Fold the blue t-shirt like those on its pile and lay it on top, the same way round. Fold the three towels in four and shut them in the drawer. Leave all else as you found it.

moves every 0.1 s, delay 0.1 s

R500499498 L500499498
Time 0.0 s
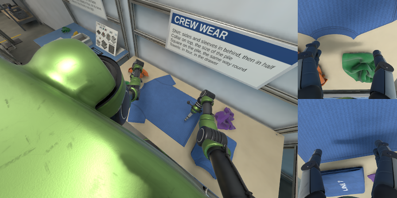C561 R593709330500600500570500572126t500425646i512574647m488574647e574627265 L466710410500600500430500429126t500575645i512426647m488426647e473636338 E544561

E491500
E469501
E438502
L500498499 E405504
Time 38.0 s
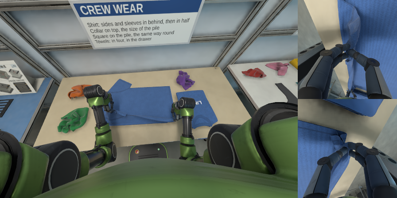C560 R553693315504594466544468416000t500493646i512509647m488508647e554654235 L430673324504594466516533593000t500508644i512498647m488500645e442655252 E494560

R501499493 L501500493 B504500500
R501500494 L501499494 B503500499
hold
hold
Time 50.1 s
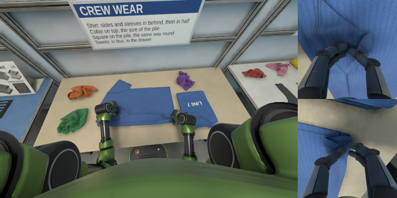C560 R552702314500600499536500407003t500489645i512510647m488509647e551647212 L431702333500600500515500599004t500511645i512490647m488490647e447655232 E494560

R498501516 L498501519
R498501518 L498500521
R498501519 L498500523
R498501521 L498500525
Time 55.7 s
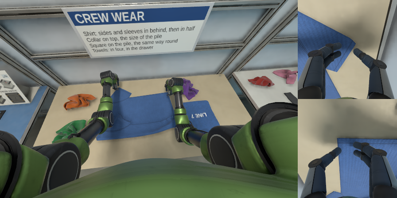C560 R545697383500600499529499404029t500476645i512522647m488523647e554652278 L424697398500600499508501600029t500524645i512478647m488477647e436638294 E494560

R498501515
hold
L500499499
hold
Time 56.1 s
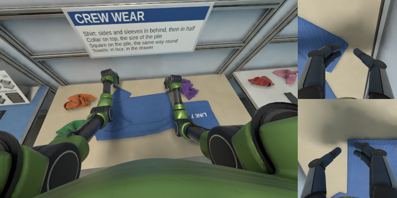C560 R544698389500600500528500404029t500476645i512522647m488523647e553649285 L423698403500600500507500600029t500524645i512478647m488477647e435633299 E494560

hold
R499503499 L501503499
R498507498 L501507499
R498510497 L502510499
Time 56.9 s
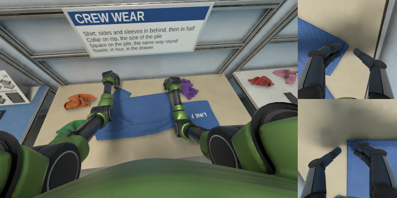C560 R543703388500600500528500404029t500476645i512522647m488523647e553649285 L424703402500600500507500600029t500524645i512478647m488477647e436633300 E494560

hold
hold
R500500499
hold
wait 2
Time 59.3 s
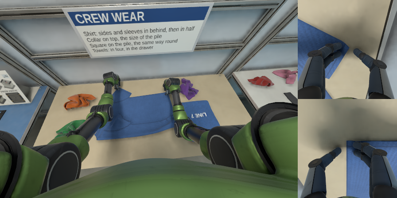C560 R543705388500600500528500404029t500476645i512522646m488522646e553649285 L424705403500600500507500600029t500524645i512478646m488478646e435632302 E494560

Rt500505500i500496500 Lt500496500
Rt500505500i500496500m500496500 Lt500496500i500504500m500504500
Rt500505500i500496501m500496501 Lt500496500i500504500m500504500
Rt500505500m500496501 Lt500496500
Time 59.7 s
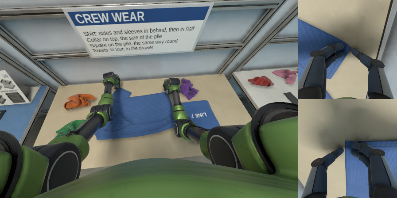C560 R543705388500600500528500404017t500483646i512517646m488517646e553649285 L424705403500600500507500600018t500519645i512483646m488483646e435632302 E494560

Rt500505500i500497501m500496501 Lt500496500i500504501m500503501
Rt500505500i500496500m500495500 Lt500496500m500503501
Rt500505500i500496500m500495500 Lt500496501i500504501m500503501
Rt500505500i500496500m500495500 Lt500496500i500505500m500504500
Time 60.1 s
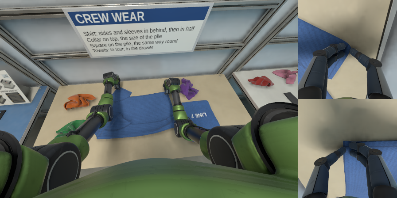C560 R543705388500600500528500404006t500489646i512512646m488511646e553649285 L424705403500600500507500600010t500514645i512487647m488487646e435632302 E494560

Rt500505500i500496501m500496500 Lt500495500i500505500m500505500
Rt500505500m500496500 Lt500494500i500505500
Rt500506499i500496500m500495500 Lt500495500i500505500m500504500
Rt500506499i500495500m500495500 Lt500494499i500504500m500504500
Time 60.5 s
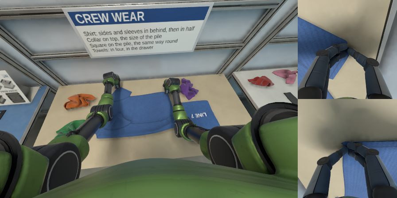C560 R543705388500600500528500404000t500493646i512508646m488508647e553649285 L424705403500600500507500600000t500508646i512492646m488492646e436632302 E494560

Rm500495500 Lt500494499i500505500m500504500
Ri500496500m500495500 Lm500504500
Ri500495500m500495500 Lt500496500i500505500m500505500
Rt500508496i500495498m500494497 Li500505500m500505500
Rt500521488i500486493m500485492 Lt500498499i500503499m500504499
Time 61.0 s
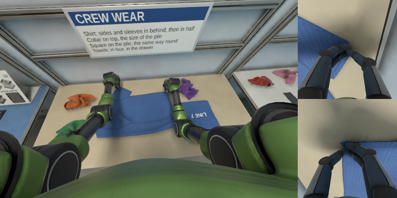C560 R543705389500600500528500404000t500495647i512504647m488504648e553649285 L424705403500600500507500600000t500505647i512495647m488494647e435632302 E494560

R500502499t500532478i500477486m500476485 Lt500484491i500512494m500511494
R500502499t500534475i500474484m500474483 Lt500472482i500521488m500521488
Rt500531477i500475485m500474484 Lt500465474i500528483m500527483
R500501499t500525481i500479487m500479487 Lt500468476i500526484
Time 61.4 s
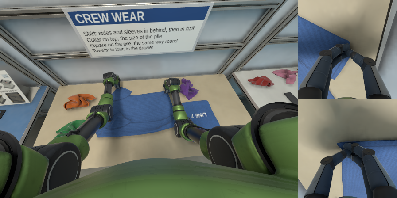C560 R543706388500600500528500404000t500508640i512497643m488495642e553649285 L424705403500600500507500600000t500501644i512498646m488497646e435632301 E494560

R500500499t500517486i500485490m500485491 Lt500473479m500524485
R500500499i500486491 Lt500479484i500517489m500519489
L500500498t500483487i500514491m500515491
hold
L500502499
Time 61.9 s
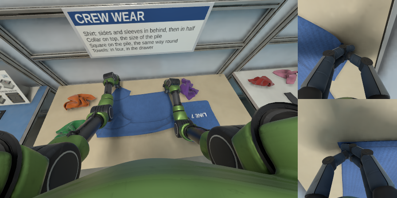C560 R543706388500600500528500404000t500511638i512493641m488493641e553650284 L424706402500600500507500600000t500490638i512509641m488506641e436633301 E494560

L500503499t500482486
L500503499
L500503499
hold
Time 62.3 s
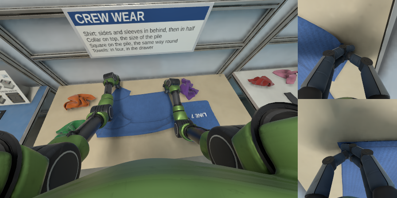C560 R543706388500600500528500404000t500511638i512493641m488493641e553650284 L424707403500600500507500600000t500490638i512509641m488506641e435632301 E494560

hold
hold
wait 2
R500495499 L501497497
R500490498 L501491496
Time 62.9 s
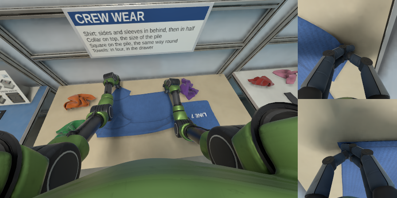C560 R543706388500600500528500404000t500511638i512493641m488493641e553649285 L424707403500600500507500600000t500490638i512509641m488507641e435632302 E494560

R500485497 L501485495
R500483496500500499500 L501479495
R500483495 L501478495
R500485496 L501480495499500500500
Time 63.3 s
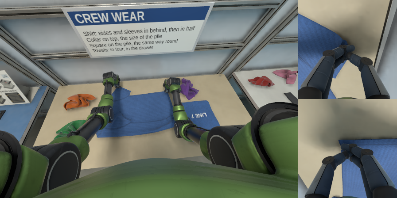C560 R543702387500600500527500404000t500511638i512493641m488493641e553650283 L424703402500600500507500600000t500490638i512509641m488506641e436634299 E494560

R500489497t500484508i500511506m500511506 L500486497
Rt500484507 Lt500515507i500487506m500490505
hold
Ri500508504m500509504 Li500489505
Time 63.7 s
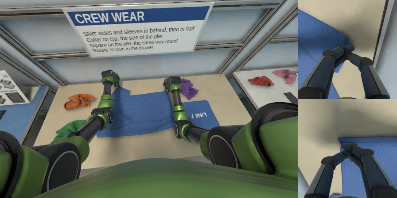C560 R543699387501600500528500404000t500507640i512496643m488495643e553650283 L425698401500600499507501600000t500491639i512507642m488505642e436635298 E494560

hold
Lt500512505m500492504
Rt500488505i500509505m500510505 Li500490504
Rt500488504 Lm500491504
Ri500510505 Lt500512505i500490505
Rt500488504
Lm500491505
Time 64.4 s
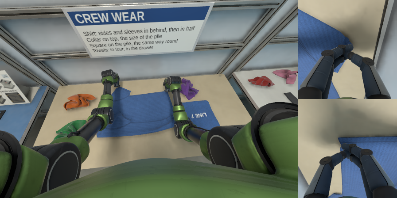C560 R543699386501600500528500404000t500504639i512494643m488494643e553650283 L424698401500600499507501600000t500494639i512505643m488504643e436635298 E494560

Lt500512505
Rt500489504m500512506 Lt500513504i500489505m500490505
Ri500512506 Lm500489505
Rt500489503
Rt500489503 Lt500511504m500489506
Li500488506
Rt500491503i500513506m500513506
Ri500513506m500513506 Lt500511503
Rt500491502 Li500487506m500487506
hold
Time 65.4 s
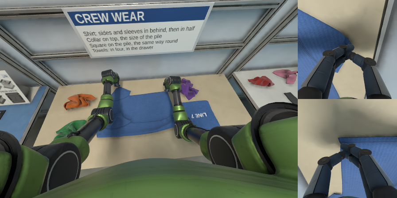C560 R543699386501600500528500404000t500503638i512492643m488492643e553650283 L424698401500600499507501600000t500497638i512508642m488507643e436635298 E494560

Ri500513506m500513506 Lt500509503i500487506m500487506
Lm500487506
Lt500509503i500487506
Lt500509502
Rt500491503i500514507m500515507 L500499498t500510502i500486506m500486506
R501500498t500483504i500522508m500522508 L500499497t500518504i500478508m500478508
R502500497t500471504i500534508m500534508 L500500495t500530504i500466508m500469508
R502500496t500465504i500540508m500540508 L500500494t500536504i500460508m500464508
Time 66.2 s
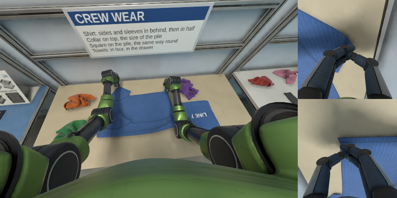C560 R543699386501600500528500404000t500501637i512491641m488490641e553650283 L424698401500600499507501600000t500499637i512510641m488509641e436635298 E494560

R502499496 L500500493
R502500496 L500500492t500532505
R503500495t500485503i500521503m500521503 L499500492t500514502i500481502m500477503
R503500495i500507499m500507499 L499500492t500503502i500494500m500490500
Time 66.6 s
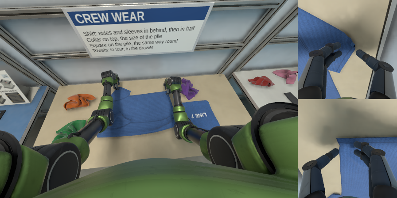C560 R544699385501600500528500404035t500471641i512524649m488524649e553650282 L424698399500600499507501600035t500530641i512476649m488479649e436636296 E494560

R503500495t500500502i500502499m500502499 L499500491i500498499m500495499
R503501496t500501502i500500499m500500499 L500500491t500498502i500500499m500499499
R502502496t500502502i500499499 L500501491t500498502
R501503497m500499499 L500502494m500501499
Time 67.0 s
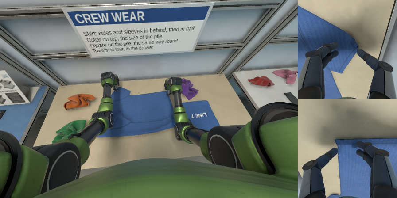C560 R545699384501600500528500404045t500468644i512530648m488530648e553651281 L424699396500600499507501600045t500533643i512470648m488470648e436638293 E494560

R500503498 L500505495t500499501
R500504498i500500499 L500505497t500499501i500501499
R500504499t500501500 L500506497t500499501
R500503499 L500505498t500499501
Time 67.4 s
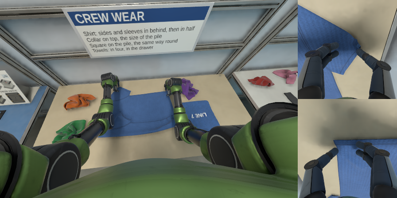C560 R545701384501600500528500404043t500469644i512529647m488529647e553651280 L424700395500600499507501600043t500531644i512471647m488471647e436639292 E494560

R500502499t500501501 L500504498
Ri500499500m500500499 Lt500499501
hold
Lt500499500
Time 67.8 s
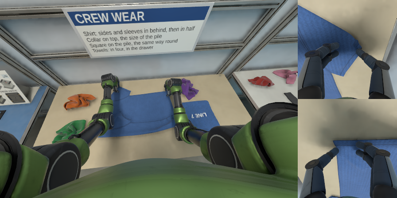C560 R545701384501600500528500404041t500470645i512529647m488528647e553651280 L424702395500600499507501600042t500530646i512472647m488471647e436639292 E494560

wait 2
R501502499 L500502499
R501504499 L500504499
R500506499 L500506499
R500506499 L500505499
R500504499 L501504499
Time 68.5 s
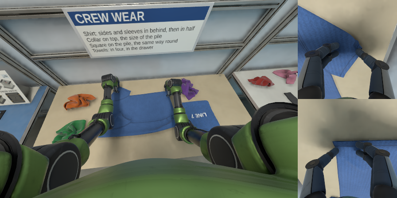C560 R545703384501600500528500404041t500470645i512528647m488529647e553651280 L424703395500600499507501600041t500529645i512472647m488471647e436639292 E494560

R500502499
hold
hold
hold
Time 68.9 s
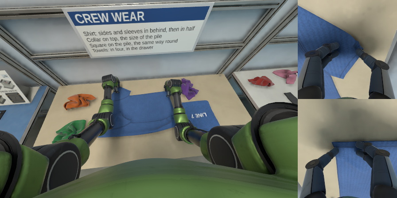C560 R545704384501600500528500404041t500470645i512528647m488529647e553651280 L424704395500600499507501600041t500529645i512472647m488471647e436639292 E494560

R500500499 L500500499
R500501499 L500501499
R500502499 L500502499
R500503499 L500502499
R500504499 L500502499
R500504499 Lm500501499
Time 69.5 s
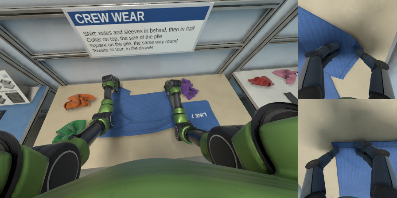C560 R545705384501600500528500404041t500470645i512528647m488529646e553651280 L424705395500600499507501600041t500529645i512472647m488471647e436639292 E494560

hold
R500503499i500501500 L500502499
Lt500501501
hold
hold
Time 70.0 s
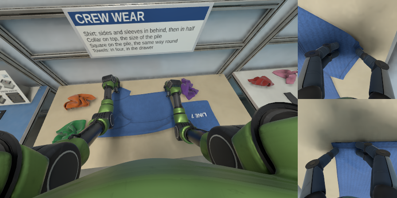C560 R545705384501600500528500404041t500470645i512528646m488528646e553651281 L424705395500600500507500600040t500529646i512471647m488472646e436639293 E494560

Rt500505500i500496500m500496500 L500503498t500495500i500505500m500504500
hold
Rt500505500m500496500 L500503498t500495500i500505500m500504500
Rt500505500i500496500m500496500 Lt500495500i500506500m500504500
Rt500505500m500496500 Lt500495500m500504500
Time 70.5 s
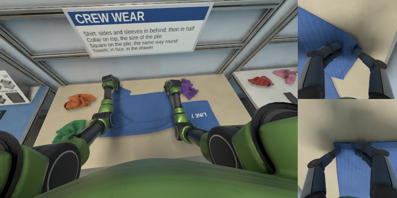C560 R545705384501600500528500404033t500475645i512525646m488525646e553651281 L424705395500600500507500600032t500524645i512476647m488475646e436639293 E494560

Rt500505500i500496500 Lt500495500i500506500m500504500
Rt500505500m500496501 Lt500495500i500506500m500504500
Rt500505500i500497501m500496501 L500504498t500496500i500506499m500504500
Rt500505500i500497501m500496500 Lt500496500i500506499m500504500
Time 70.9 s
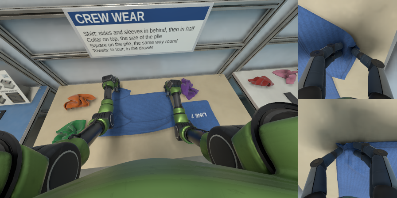C560 R545705384501600500528500404024t500481645i512522646m488522646e553651281 L424705395500600500507500600021t500518645i512481647m488480646e436639293 E494560

Rt500505500i500496501m500495500 L500503498t500496500i500506499m500504500
Rt500505500i500496500m500495500 Li500505500m500504500
Rt500505500i500496500 Lt500497500i500504500m500504500
Rt500505500i500496500m500495500 Lt500497500i500504500m500505500
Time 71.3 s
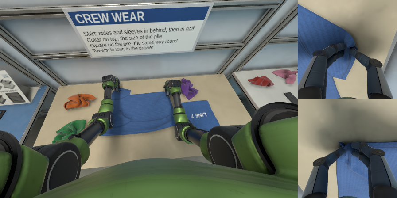C560 R545705384501600500528500404013t500487645i512518646m488517646e553651281 L424705395500600500507500600011t500514645i512487646m488484646e436639293 E494560

Rt500505500i500496500 Lt500497501i500505500
Rt500505500i500496500m500496500 L501504498t500497501m500505500
Rt500505500i500496500m500495500 Lt500497501i500505500m500505500
Rt500505500 L501504498t500496500i500505500m500505500
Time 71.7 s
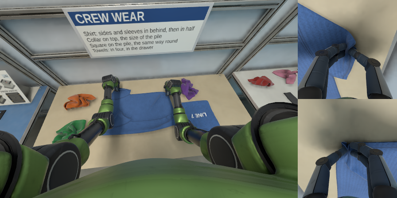C560 R545705384501600500528500404005t500491646i512514646m488514647e553651281 L424705395500600500507500600004t500511645i512491647m488488647e436639293 E494560

Rt500501500i500496500m500495500 Lt500495500i500506500m500505500
Ri500495500m500499499 L500503498t500501500i500506500m500506500
Rm500499499 Lt500501500i500502499m500506500
R500503499i500494500 L500504498m500507499
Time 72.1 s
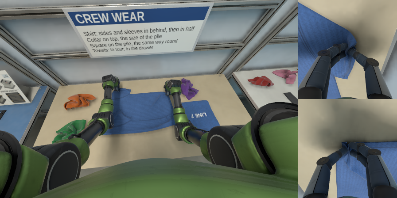C560 R545705384501600500528500404004t500492646i512512647m488513647e553651281 L424705396500600500507500600000t500510646i512493648m488492648e436639293 E494560

Rt500502499i500499500 Lt500498500i500504499m500503499
Rt500515493i500490496m500490496 Lt500486493i500514494m500511494
Rt500527484i500480490m500480491 Lt500474485i500523488m500520488
R500502499t500534476i500473485m500473486 Lt500467477i500529482m500527483
Li500528483
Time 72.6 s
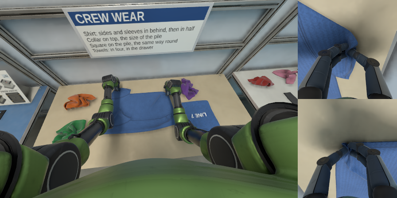C560 R545705384501600500527500404001t500493645i512511647m488512646e553651281 L424705395500600500507500600000t500509645i512495647m488495646e436639293 E494560

Lt500469479
R501502499t500531478
hold
R500503499 L501503498
hold
L501504498
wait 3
L500503498
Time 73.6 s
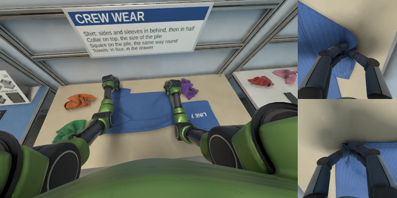C560 R545705384501600500528500404000t500494645i512511646m488512646e553651281 L424705395500600500507500600000t500508644i512495646m488496646e436639293 E494560

hold
L500504498
hold
hold
hold
L501503498
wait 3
R501498498 L500499497
R501494497 L500494496
R501488497500500501500 L500488496m500525485
R501484496 L501483496
R501483496 L501481496
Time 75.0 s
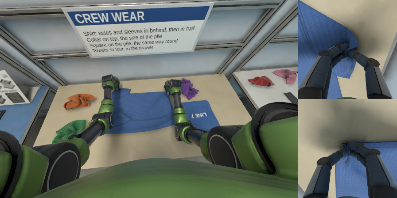C560 R545704383501600500528499404000t500494645i512510646m488512646e553651280 L424704394500600499507501600000t500508644i512496646m488496646e436640291 E494560

R500485496i500476487 L501483496
R500490498t500528480 L500489497
hold
L500498499
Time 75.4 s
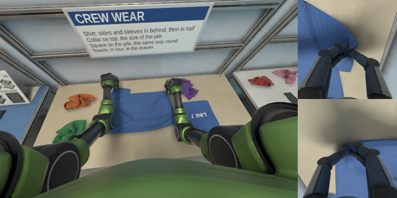C560 R545699382500600500528500404000t500497643i512509646m488511646e554651279 L424699393500600499507501600000t500508644i512496646m488496646e437640291 E494560

hold
R500498499
L500499499
hold
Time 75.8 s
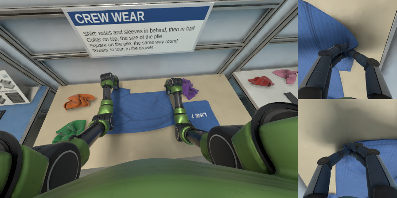C560 R545699382500600500528500404000t500497643i512509646m488511646e554651279 L424698393500600499507501600000t500508644i512496646m488496646e437640290 E494560

hold
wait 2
R500498497502500500500 L501492494502500500500
R501496495503500501500 L501485488504500500500
R501494493505500501500 L502478482505500500500
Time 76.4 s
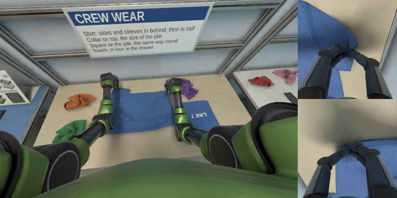C560 R545699382500600500528500404000t500497643i512509646m488511646e554651279 L424698393500600500507500600000t500508644i512496646m488496646e437641290 E494560

R501493491505500501500 L502474479506500501500
R501493489506500500500 L503472476506500501500
R501493489507500500500 L503472473506500501500
R501493489507500501500 L504472471507500500500
